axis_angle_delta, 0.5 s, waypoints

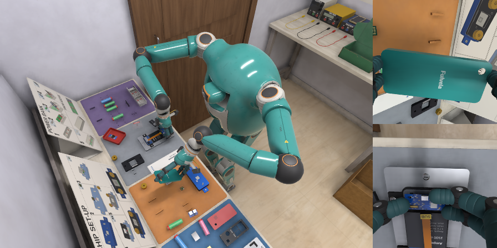R 395 -65 20, 0 -4 -100, -11 99 -4, 27, tips 0 -36 133, 12 2 129, -12 14 133. L 516 217 129, 61 -4 -79, 79 8 61, 120, tips 0 70 145, 12 -66 147, -12 -68 147. Base. Camera 691 628 1008, -33 -54 -78, -85 53 0

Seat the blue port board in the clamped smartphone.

right position: 0.1 -0.5 -0.1; rotation: 0.78 0.18 -0.60 1.5; gripper: 3.1; thumb: 0.0 1.2 -0.4; index: 0.0 2.1 0.1; middle: 0.0 1.1 -0.3
left position: 0.0 0.0 0.0; gripper: 10.4; thumb: 0.0 -1.2 0.3; index: 0.0 1.0 0.2; middle: 0.0 0.8 0.2
base: 0.0 0.0 0.0
